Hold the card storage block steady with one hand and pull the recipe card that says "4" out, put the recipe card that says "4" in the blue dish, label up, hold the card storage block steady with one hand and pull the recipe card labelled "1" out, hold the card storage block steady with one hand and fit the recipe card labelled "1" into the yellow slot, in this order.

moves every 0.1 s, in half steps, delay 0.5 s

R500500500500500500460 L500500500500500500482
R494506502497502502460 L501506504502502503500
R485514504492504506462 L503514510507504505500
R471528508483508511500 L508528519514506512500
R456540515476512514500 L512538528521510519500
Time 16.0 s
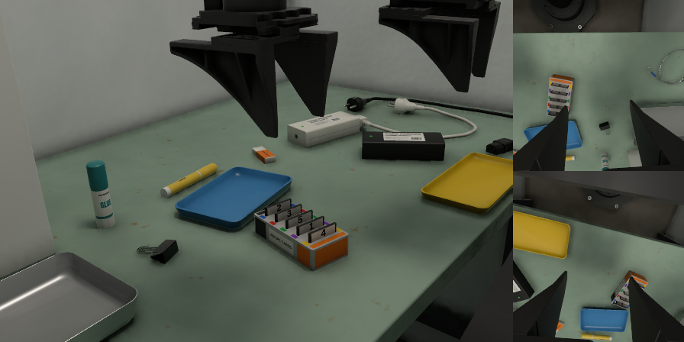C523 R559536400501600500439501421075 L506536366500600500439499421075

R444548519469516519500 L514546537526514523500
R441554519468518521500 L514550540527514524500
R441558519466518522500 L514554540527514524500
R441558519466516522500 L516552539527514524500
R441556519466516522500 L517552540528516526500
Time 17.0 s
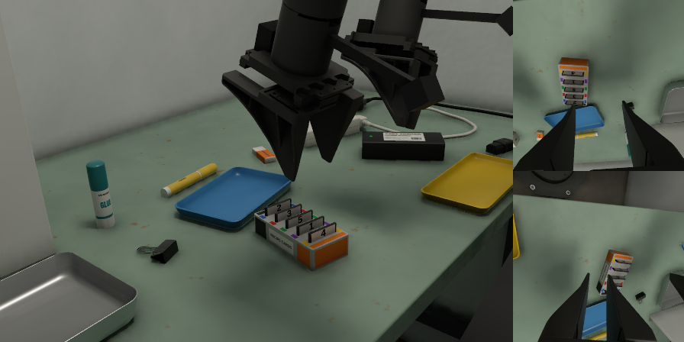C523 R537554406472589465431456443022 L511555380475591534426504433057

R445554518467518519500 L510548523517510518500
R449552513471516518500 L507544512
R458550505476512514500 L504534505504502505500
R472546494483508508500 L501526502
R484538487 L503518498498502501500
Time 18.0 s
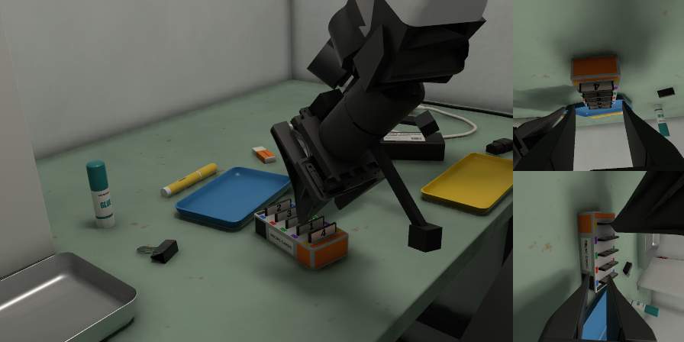C523 R515576410441558443439422484022 L515572391462572558418502443057

R495504491
R493506485
R489508480
R484508480500500500500
R483512482
R486516486 L502504499
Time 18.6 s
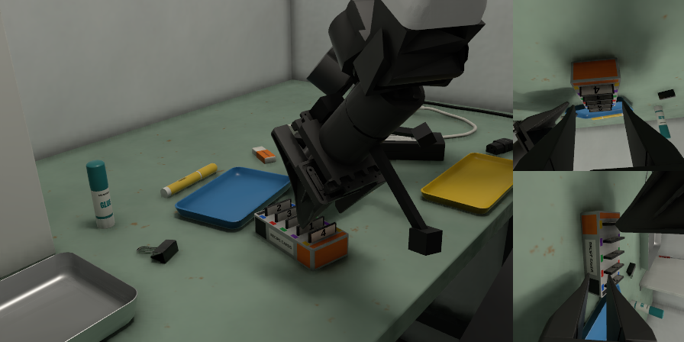C523 R515577409441557443439422484022 L515572391462573558418502443057

R493522491500502497500 L500508500
R499528496502502496500 L500514500
R511538501503502490500 L504520502
R524552504508504484500 L503522500500500500500
R539572504510506474500 L500520500
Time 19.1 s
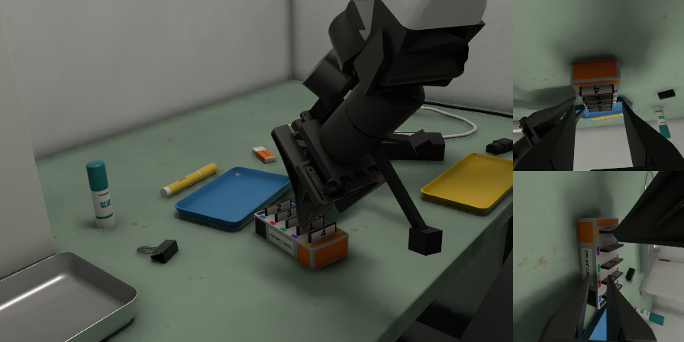C523 R512579405441557443439422484022 L515572391462573558418502443057

R553592512514508466500 L502516499
R562602510514508460500 L500512497500500500500
R567610508515510458500
R568612512515510458500
L502504499
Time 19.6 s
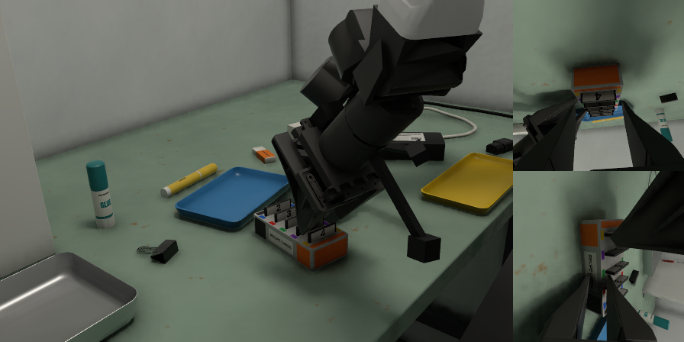C523 R512582405441558444438423484022 L515576391462572558418502443057

hold
hold
R568612512515510458495 L502504499500500500483
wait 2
L502504499499502498496
R581628512520510451500 L501500502502502499500
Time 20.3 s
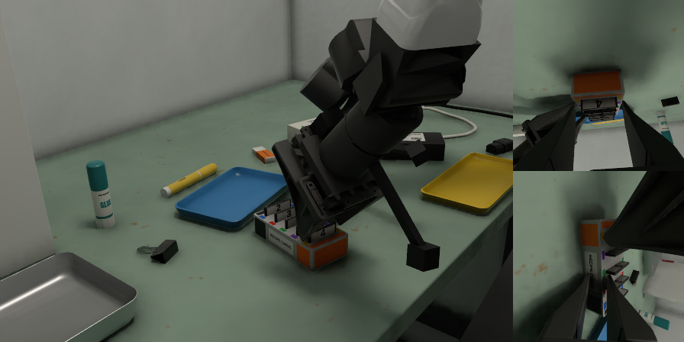C523 R512582405442559444438423484022 L515577391462572558418502443057

R599650516524512440500 L500494510506502501500
R610662520527514435500 L496480521510500503500
R617670522528514432500 L493464536517500505500
R620672522529514431500 L487450541519500505500
R620672519 L487440541
R619670521528514432500 L493434539
R613664520527514435500 L495436532515500503500
R601650517524512440500 L495442522511500501500
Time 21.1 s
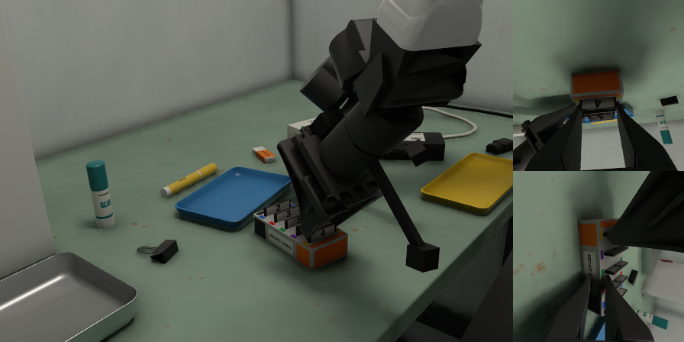C523 R512582405442559444438423484018 L514576391461572558418502443042

R581626515521512450500 L496452511506500501500
R574616513520510454500 L502464503502502499500
R572616514 L505480496499502498500
L505492493496500498500
R572616514518510455500
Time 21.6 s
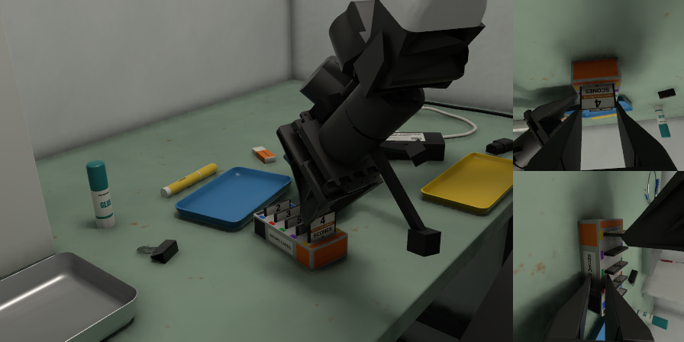C523 R512582404441559444438423484018 L514569392461571559418502443042

hold
hold
L498492504
L493488511502500499490
L484484525499498498500
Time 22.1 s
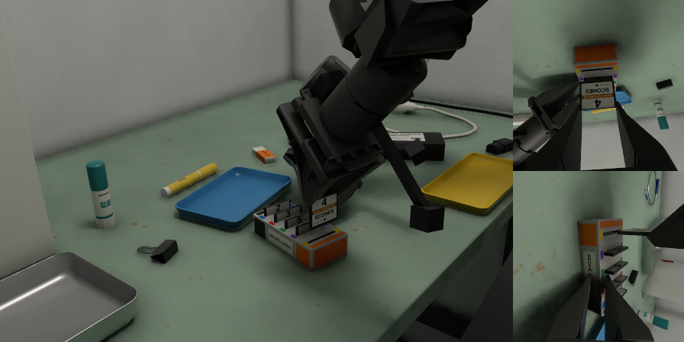C523 R512582405442559444438423484018 L515566391463573557418502443042

L466478545495496497500
L447478562490494490500
L436484574484492487500
L428498580482490487500
L428514580482490487500
L430530579482490487500
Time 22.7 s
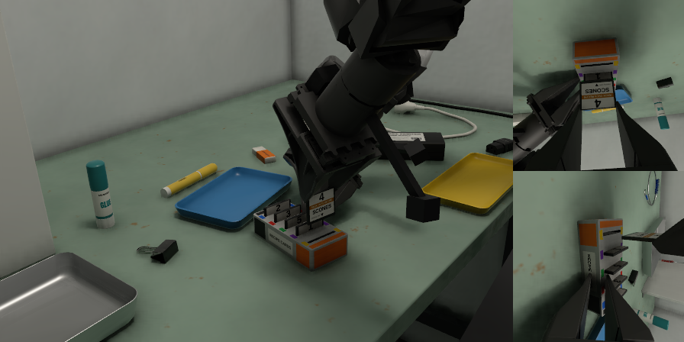C523 R512582404442559444438423484018 L512564395463574556418502442042

L435538569483492488500
L446544558486494488500
L461540538490494490500
L476532521
L489520509
